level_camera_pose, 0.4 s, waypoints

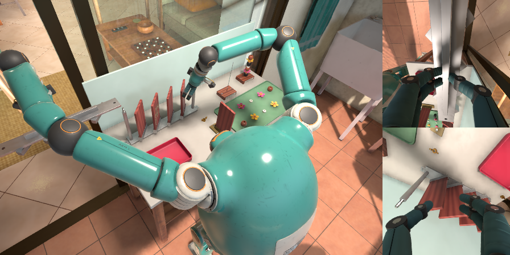R 25 681 787, -26 94 24, -40 12 -91, 50, tips 0 -34 145, 12 33 147, -12 33 147. L -443 619 538, 18 98 -2, -57 12 82, 6, tips 0 11 145, 12 -12 146, -12 -12 147. Base. Camera 1746, 4 77 64, 100 -5 0
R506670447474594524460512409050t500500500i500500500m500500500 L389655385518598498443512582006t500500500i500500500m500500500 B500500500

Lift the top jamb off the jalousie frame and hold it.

R506667453487599509484507402050i500501500m500500499 L389655385518598498443512582000t500469480i500525487m500528484
